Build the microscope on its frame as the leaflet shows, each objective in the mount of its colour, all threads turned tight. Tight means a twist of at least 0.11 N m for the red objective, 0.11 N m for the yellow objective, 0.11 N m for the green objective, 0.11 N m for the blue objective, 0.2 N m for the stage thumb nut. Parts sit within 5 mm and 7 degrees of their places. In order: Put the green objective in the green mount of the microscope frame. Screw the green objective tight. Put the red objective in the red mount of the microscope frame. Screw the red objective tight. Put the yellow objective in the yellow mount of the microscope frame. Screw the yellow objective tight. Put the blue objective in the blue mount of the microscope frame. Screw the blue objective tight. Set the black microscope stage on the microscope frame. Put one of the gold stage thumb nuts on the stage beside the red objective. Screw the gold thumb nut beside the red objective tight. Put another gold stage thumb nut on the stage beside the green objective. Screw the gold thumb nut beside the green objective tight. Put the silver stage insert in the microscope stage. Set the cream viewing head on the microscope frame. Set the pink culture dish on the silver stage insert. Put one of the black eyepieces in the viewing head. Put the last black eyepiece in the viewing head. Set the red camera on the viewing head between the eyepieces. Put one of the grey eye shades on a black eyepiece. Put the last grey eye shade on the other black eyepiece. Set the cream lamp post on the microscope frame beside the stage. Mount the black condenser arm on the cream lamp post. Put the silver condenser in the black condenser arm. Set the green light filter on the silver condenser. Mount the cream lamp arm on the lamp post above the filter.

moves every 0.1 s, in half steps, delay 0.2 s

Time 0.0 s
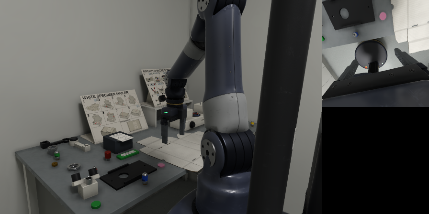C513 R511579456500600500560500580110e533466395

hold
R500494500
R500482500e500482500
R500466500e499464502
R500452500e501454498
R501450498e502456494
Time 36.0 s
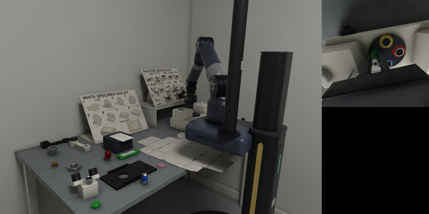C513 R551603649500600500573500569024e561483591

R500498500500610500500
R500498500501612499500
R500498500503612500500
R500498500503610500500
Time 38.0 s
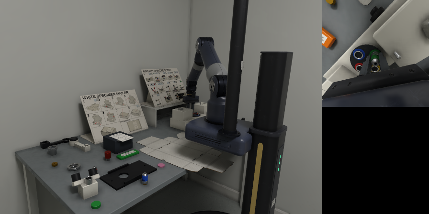C513 R551603649500600499407500462024e561483591

R500498500501500501508
hold
hold
R500498497500474500500
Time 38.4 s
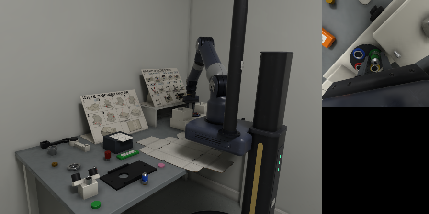C513 R551603649499600500407499462032e562483591

R500498497500432500500
R501498499500402500500
R501500499500394500500
R501500499500394500500
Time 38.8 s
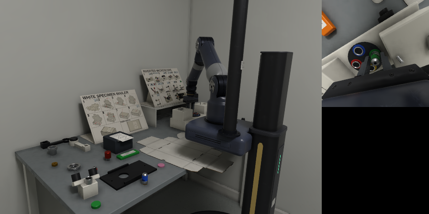C513 R551603649500600500432500427032e562483591

R500498497500392500500
R499498499500392500500
R500498500500392500500
R501500499500392500500
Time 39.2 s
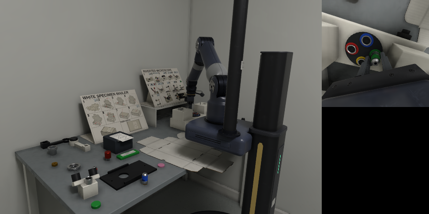C513 R551603649500600500505500400032e561483591

R501498499500392500500
R500498497500392500500
R500498497500392500500
R501500499500392500500
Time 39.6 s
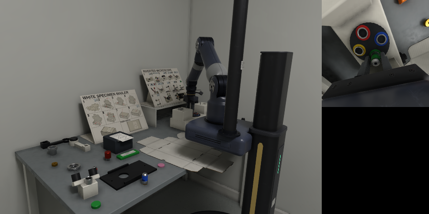C513 R551603649500600500575500434032e561483591

R500498500500392500500
R500498500500394500500
R500498497500392500500
R501500499500390500500
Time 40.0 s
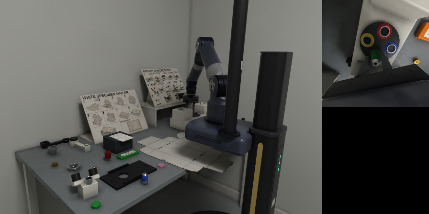C513 R551603649500600500600500508032e561483591

R501500499500392500500
R501498499500392500500
R500498497500394500500
R500498497500392500500
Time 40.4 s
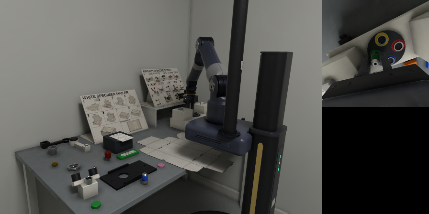C513 R551603649500600500563500578032e562483591

R499500499500390500500
R500498500500392500500
R501498499500392500500
R501498499500416500500
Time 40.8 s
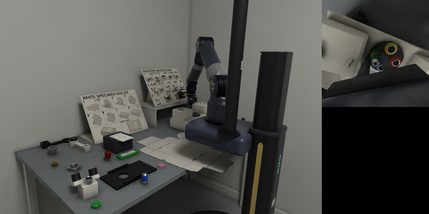C513 R551603649500600500487500599032e561483591

R501500499500460500500
R500500497501490499500
hold
R500498500500500500468
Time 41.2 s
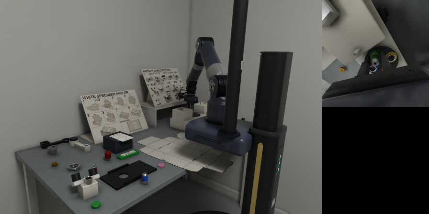C513 R551603649500600500451500587032e561483591

R500498500
hold
hold
hold
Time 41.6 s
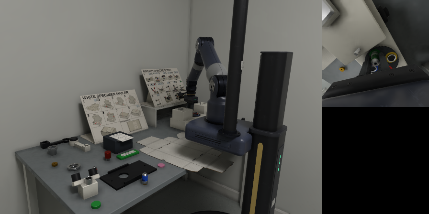C513 R551603649500600500451500587024e561483591

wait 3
R500498500501544501500
R500498500501590501500
R500498500500606500500
R500498500501606499500
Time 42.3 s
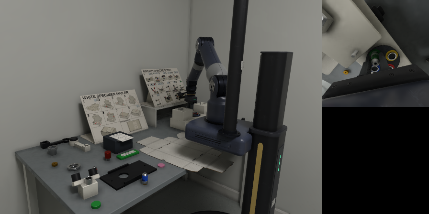C513 R551603649500600500481500598023e562483591

R500498500503608500500
R500498500503608500500
R500498500503606500500
R500498500501604499500
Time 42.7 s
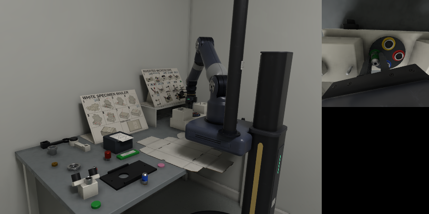C513 R551603649500600500558500582023e561483591

R500498500501606499500
R500498500501608499500
R500498500501606499500
R500498500501606499500
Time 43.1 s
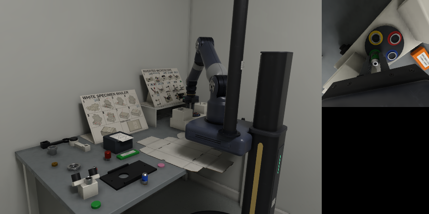C513 R551603649500600499599500517023e561483591

R500498500501606499500
R500498500501606499500
R500498500501606499500
R500498500501606499500
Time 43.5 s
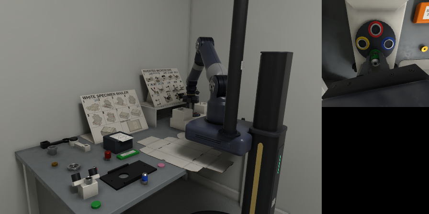C513 R551603649500600500581500441023e562483591

R500498500501606499500
R500498500500608500500
R500498500500608500500
R500498500500606500500
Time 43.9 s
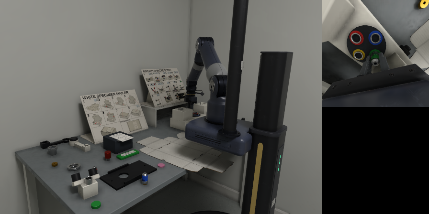C513 R551603649500600500515500401023e561483591

R500498500500606500500
R500498500500602500500
R500498500500586500500
R500498500501562499500
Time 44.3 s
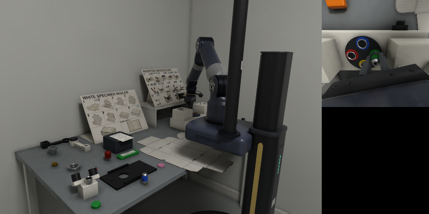C513 R551603649500600499441499419024e561483591

R501498499501542499500
R501498499500526500500
R500498497500512500500
hold
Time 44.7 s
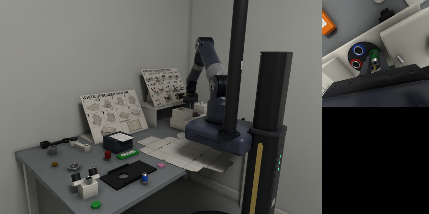C513 R551603649500600500418500443024e561483591

hold
R501498499500502500510
R501498499500502500508
hold
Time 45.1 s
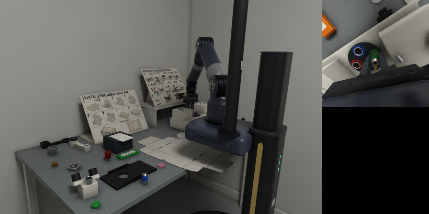C513 R551603649500600500417500444029e561483591

hold
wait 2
R500472497
R500442497500498500500
R498416489500488500500
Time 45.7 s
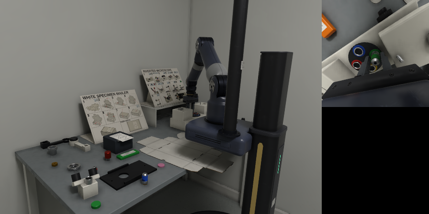C513 R551603649500600499417500445032e562482591

R495404477500476500503
R489406456500470500500
R483418434500468500500
R475438417500466500500
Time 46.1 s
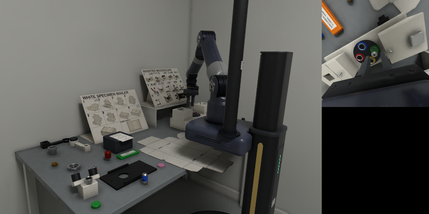C513 R550584646500600500424500435035e562469580

R472452407500466500500
R467466402499466501500
R465474402499466501503
R460482401499466499500
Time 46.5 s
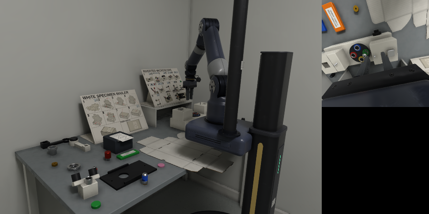C513 R545572628500600501442501418035e561457563

R459488402499468499500
R458494400499468501500
R455498400499466501500
R452500403499466501500
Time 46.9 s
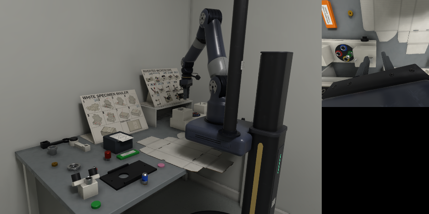C513 R536568606501600500465500406038e560450548

R450504404499466501504
R449506403500466500500
R449508406500468500500
R447510407499466501500
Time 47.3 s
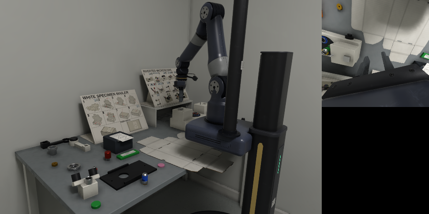C513 R526569585500600500490500400042e558447537

R443512408499466501500
R443512411499468501500
R442514413499466501500
R440516411497466500500
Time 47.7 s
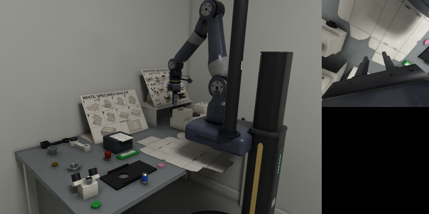C513 R515571565500600501515501401042e555446531

R439518412497468500500
R436520412499466501500
R437520417499466501500
R436520418499468501500
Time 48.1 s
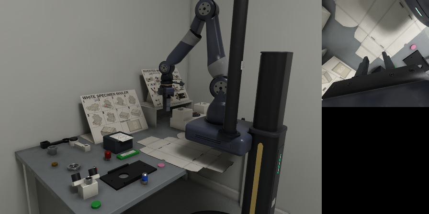C513 R502575545501600500540500408042e547448526

R431522416499468501500
R431522419499468501500
R431524419499466501500
R430524421499466501500
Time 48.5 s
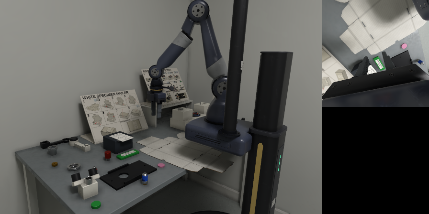C513 R488579527501600501562500421042e535452520

R428526422499466501500
R428528422499466501500
R427528423499466501500
R427528426499468501500
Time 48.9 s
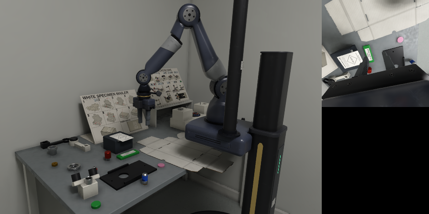C513 R473585509500600500580500439042e522459512

R428528428499468501500
R425530427499466501500
R425530430500466500500
R427532432500466500500
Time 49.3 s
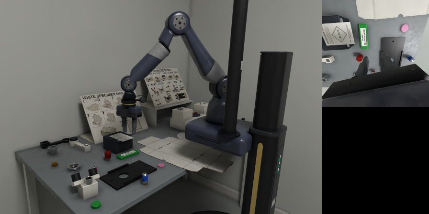C513 R458591493500600500592500461042e510470503

R426534435499468501500
R425536436499468501500
R426538440499468501500
R436538450499472501500
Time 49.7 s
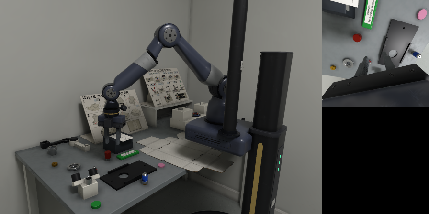C513 R441599478501600500599499486042e500485495

R449536462499480501500
R471526478499490501500
R489514491
R499504499
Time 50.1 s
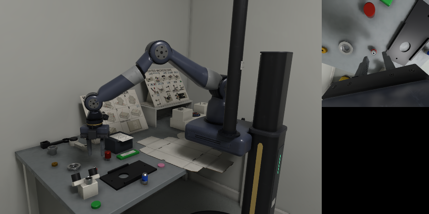C513 R428607467501600500600499504042e493500490

R501502501501500501500
hold
R503498500500500500500
hold
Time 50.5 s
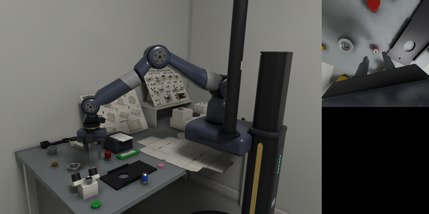C513 R427609467500600500600500505042e493501490

R501498501
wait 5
R504498502
hold
R503498503
hold
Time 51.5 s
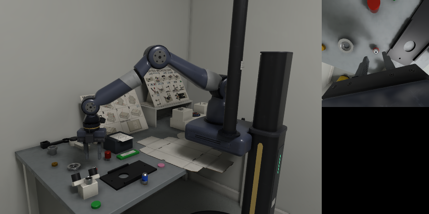C513 R428609467500600500600500505042e493500490

hold
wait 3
R503522497
R503546494
R503556497
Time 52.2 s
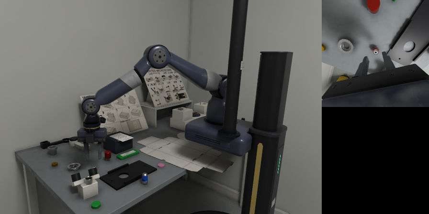C513 R428609467500600500600500505042e492502490

R501548499
R501540501
R503528500
R503514500
